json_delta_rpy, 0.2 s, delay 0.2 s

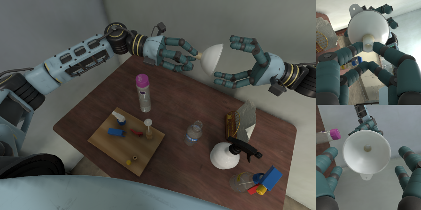R 475 -88 337, 4 100 3, 19 -4 98, 93, tips 19 -55 131, 19 55 131, -19 55 131, -19 -55 131. L 462 9 333, -9 -99 -8, -32 -4 95, 9, tips 19 12 130, 19 -13 131, -19 -5 130, -19 6 130. Base. Head 14 58. Camera 121 17 624, 51 13 -85, 24 -97 0

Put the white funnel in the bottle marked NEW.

{"right": {"position": {"x": 0.0, "y": 0.1, "z": 0.2}}, "left": {"position": {"x": 0.2, "y": -0.7, "z": -0.5}, "grip": 0.00}}
